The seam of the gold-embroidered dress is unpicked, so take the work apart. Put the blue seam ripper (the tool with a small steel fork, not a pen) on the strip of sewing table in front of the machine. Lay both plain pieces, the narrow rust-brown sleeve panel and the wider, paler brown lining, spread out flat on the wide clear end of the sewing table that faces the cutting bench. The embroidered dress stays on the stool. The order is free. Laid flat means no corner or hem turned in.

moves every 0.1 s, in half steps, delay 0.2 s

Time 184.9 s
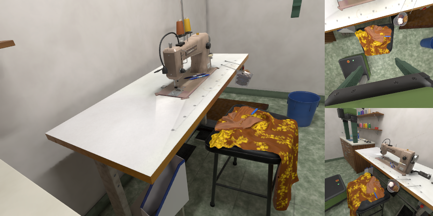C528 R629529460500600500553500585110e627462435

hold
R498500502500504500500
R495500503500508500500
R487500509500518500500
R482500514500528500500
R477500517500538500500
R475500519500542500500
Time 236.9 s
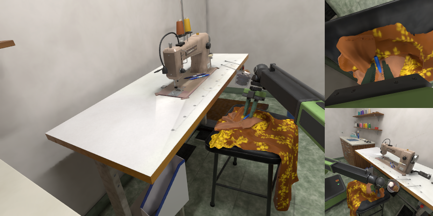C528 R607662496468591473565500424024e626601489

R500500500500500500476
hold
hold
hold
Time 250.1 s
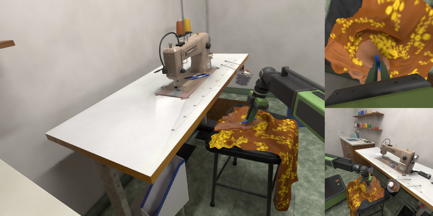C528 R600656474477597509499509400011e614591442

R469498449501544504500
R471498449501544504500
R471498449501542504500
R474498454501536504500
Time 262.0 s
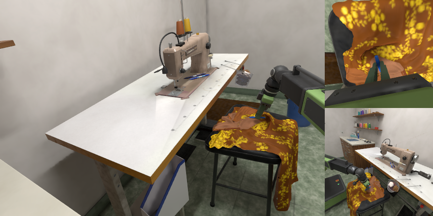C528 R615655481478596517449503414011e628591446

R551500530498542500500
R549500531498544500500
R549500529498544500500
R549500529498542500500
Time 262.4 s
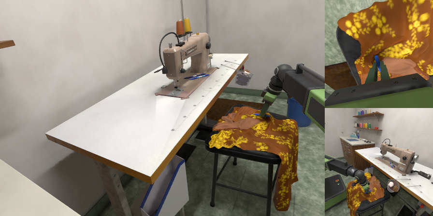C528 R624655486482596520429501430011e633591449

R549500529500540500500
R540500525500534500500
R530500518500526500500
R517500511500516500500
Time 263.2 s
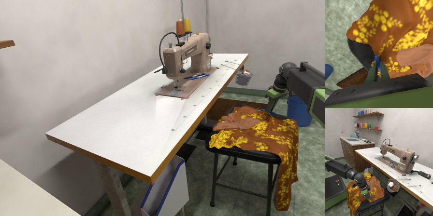C528 R634655493488596523411500455011e638591452

R491498496502514502500
R491498496502514502500
hold
hold
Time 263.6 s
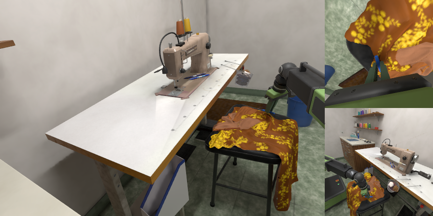C528 R633655492489596525408500460011e637591451

hold
R500502500
R500510500e500510502
R500522500e500522502
R500530500e500530502
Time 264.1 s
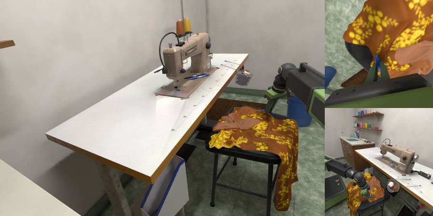C528 R633655492489596525408500461011e636591450

R500528500e500528502
hold
hold
hold
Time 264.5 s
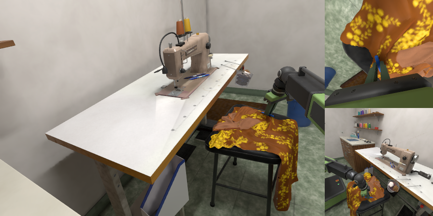C528 R633660492489596525408500461011e636595450

hold
R496500509498500500500
R493500516
R490500522
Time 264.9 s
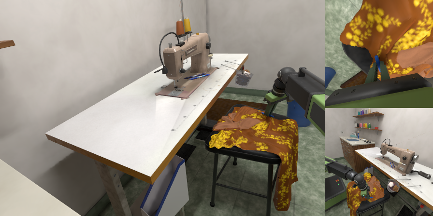C528 R633660492489596525408500461011e636595451

R489500525
R489500527500500498500
R489500527
R489500527
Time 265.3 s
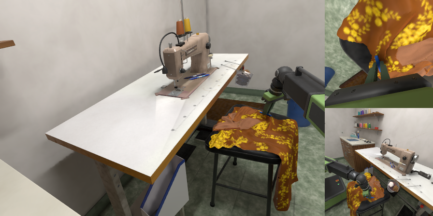C528 R631660496489596524408499461011e635595455

R489500525
R489498527
R488498523
R494496511507500503500
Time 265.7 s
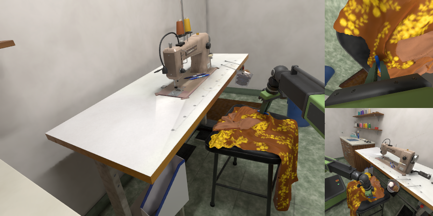C528 R629660501490596524408500461011e633595460

R502492498511498506500
R512492489511490506500
R518494490507480505500
R523496491502472502500
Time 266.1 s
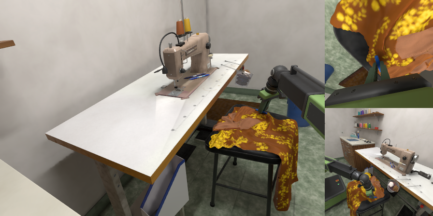C528 R629659502488595528408500460011e633595459

R523498493500472500500
R516504497495478497500
R506508501491488494500
R500508502490496492500
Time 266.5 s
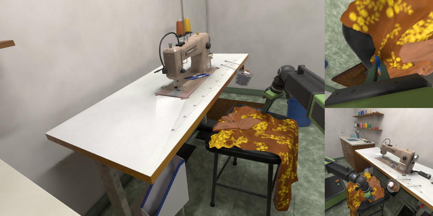C528 R632659500482595527416500446011e640595458

R498506502493500495500
R495502507
R491500514
R486500519
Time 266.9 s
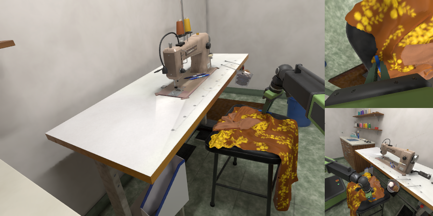C528 R633660500485596522417500445011e639595461

R486500521
R486500521
R486500521
R486500519
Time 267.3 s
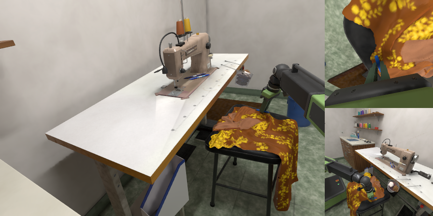C528 R630660504485596522417500445011e637595464

R486500519
R486500521
R486500521
R486500521
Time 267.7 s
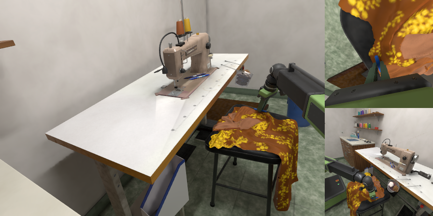C528 R628660507485596522417500445011e635595468

R486500519
R491498514
hold
hold
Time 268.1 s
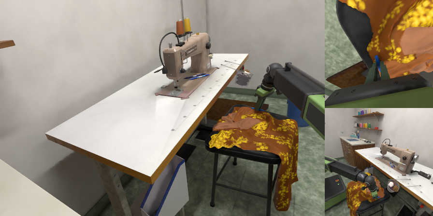C528 R626660511485596522417500445011e633595471

R500500500
hold
hold
R505496493505500503500
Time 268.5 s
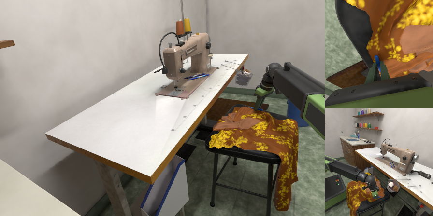C528 R626660511485596522417500445011e633595471

R511492482511502506500
R519490462511506506500
R523494444507512505500
R527498433503516504500
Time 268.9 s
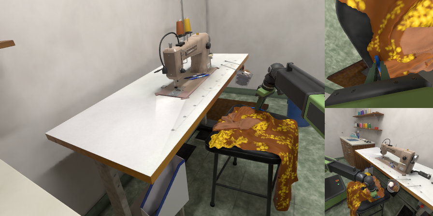C528 R627659508483595527416500446011e635595466

R528500429500516502500
R527500433500516500500
R523500442500514498500
R515500462
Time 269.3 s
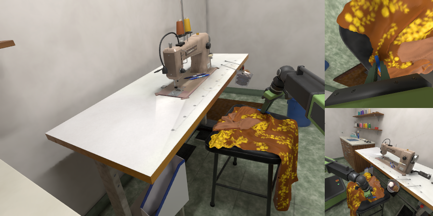C528 R632659497484594530411500454011e638595452

hold
hold
hold
hold
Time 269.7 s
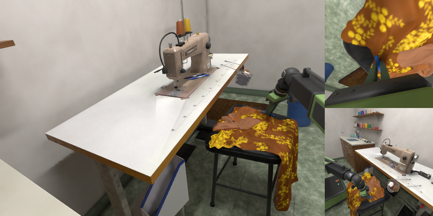C528 R634659492486594530410500457011e639595447

R495500497498508500500
R489504494494516499500
R484504491491520498500
R484506491491520498500
R488504492495514497500
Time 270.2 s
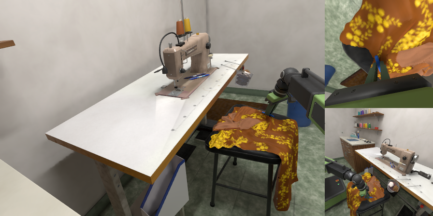C528 R632659491488595529407500464011e636595447

R495502495498508498500
hold
hold
hold
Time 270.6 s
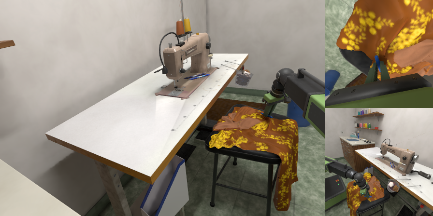C528 R631660490491596527405500469011e633595447

R500500500
R500504500
R500506500
R498506500
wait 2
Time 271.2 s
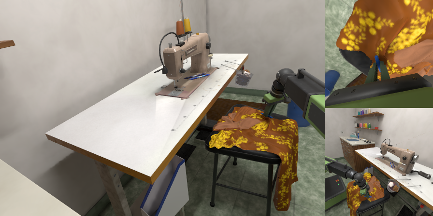C528 R631660490491596527405500470011e633596447

hold
R499500506
R498500511
R495500517
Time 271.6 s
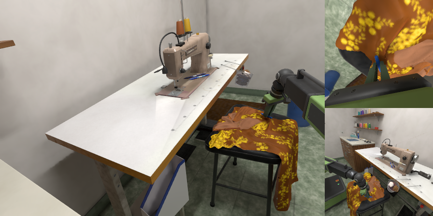C528 R631660490491596527405500470011e633596448

R494500520
R494500520
R494500520
R494500520
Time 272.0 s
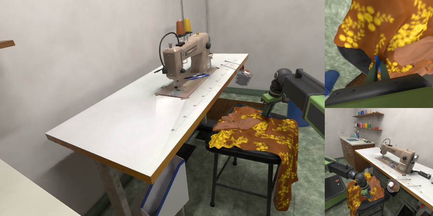C528 R630660493491596527405500470011e633596451

R494500520
R494500520
R493500518
hold
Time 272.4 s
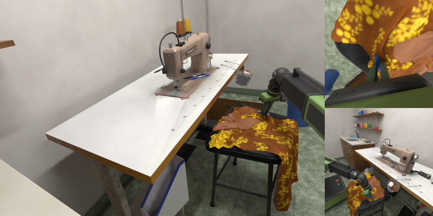C528 R629660496491596527405500470011e632596453

hold
hold
hold
R505502505500488500500
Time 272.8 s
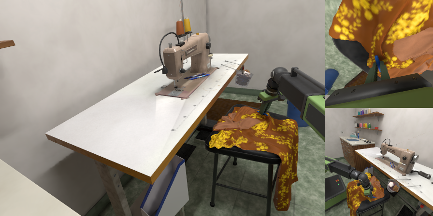C528 R628660498491596527405500470011e631596455

R508502511500476500500
R511500516500468500500
R511500516500466500500
R509500513500476500500
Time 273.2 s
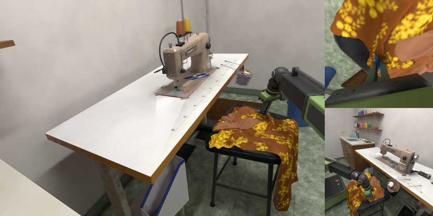C528 R629661499489596527408500462011e633596456

hold
hold
hold
hold
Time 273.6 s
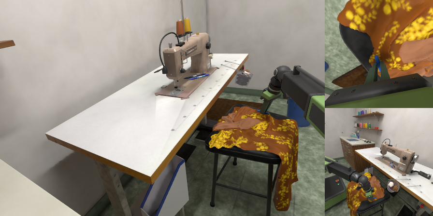C528 R631661501485596525413500450011e637596460

hold
R500502500
hold
hold
R500502500
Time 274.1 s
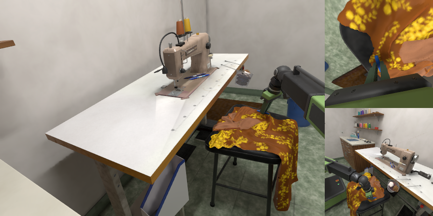C528 R631661501485596525413500450011e637597460

hold
hold
R497502505
R494502509
R491502516
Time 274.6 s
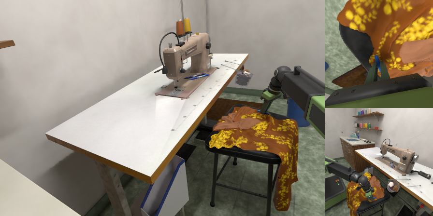C528 R631661501485596525413500450011e637597459

R489500518
R487500519
R487500519500498498500
R487502519
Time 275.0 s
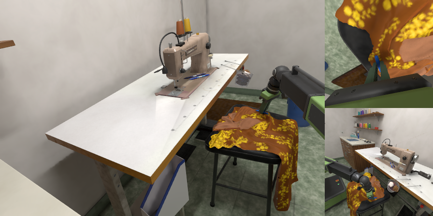C528 R629661503485596525413500450011e635597462

R490500520
R488500521
R487500519
R489500517
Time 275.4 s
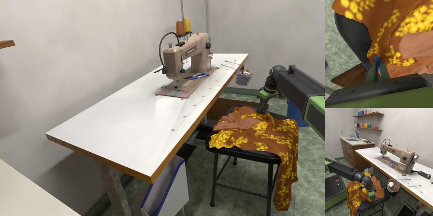C528 R628661506486596525414500450011e634597465

R491500516498500500500
hold
hold
hold
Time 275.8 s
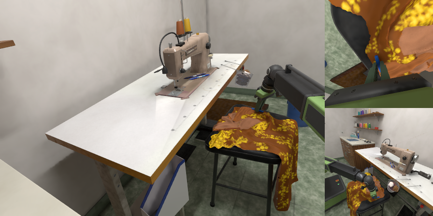C528 R625661510486596525414500450011e632597469

hold
R507498486504500499500
R516494470508500498500
R525494452511500492500
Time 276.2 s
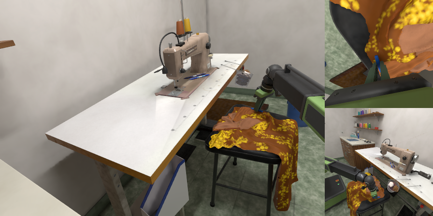C528 R625661510486596524414500450011e632597469

R527496443511502482500
R528498437511502473500
R528496437510502469500
R527494441509502472500
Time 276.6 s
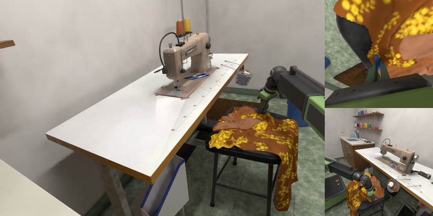C528 R629660502491595530414508450011e631597455

R523494451505502476500
R516496468503502483500
hold
hold
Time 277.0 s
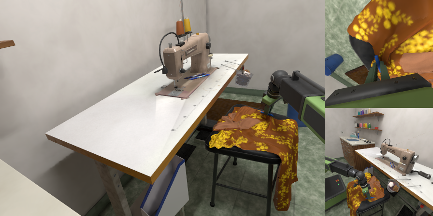C528 R633660493505594535415523452011e627597445

R500500500
hold
hold
R493500497498508500500
